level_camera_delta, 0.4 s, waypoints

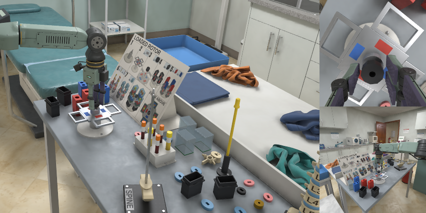R -187 671 1227, 0 100 0, 38 0 93, 39. Base. Camera 788, 4 48 88, 100 -8 0

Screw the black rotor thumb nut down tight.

R500500500500468500485
